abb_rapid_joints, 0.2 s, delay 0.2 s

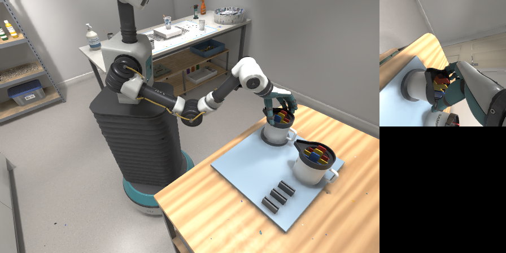R joints 62 -2 89 9 -97 -53, 683 -211 128, 38 -34 -86, 66 75 0, 92, tips 11 -9 124, 21 98 125, 3 98 125, -13 89 122, -28 90 109. Torso joints 226. Base. Camera 462 -854 647, -16 72 -68, 99 16 -6
MoveAbsJ [62.0,-1.8,88.7,8.5,-96.7,-53.5], vmax, fine, tool0;
g_MoveTo 92.1;
Set_thumb [11.4,-9.2,123.5];
Set_index [20.5,97.5,124.7];
Set_middle [3.4,98.2,125.3];
Set_ring [-13.1,88.6,121.8];
Set_little [-27.9,89.8,108.7];
Set_torso [226.4];
Set_base [0.0,0.0,0.0];

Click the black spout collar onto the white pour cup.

MoveAbsJ [61.0,-1.2,87.5,9.2,-95.5,-53.8], vmax, fine, tool0;
g_MoveTo 76.9;
Set_thumb [17.4,51.8,120.5];
Set_index [20.2,61.0,122.7];
Set_middle [4.6,77.6,124.3];
Set_ring [-12.2,82.1,121.6];
Set_torso [225.3];
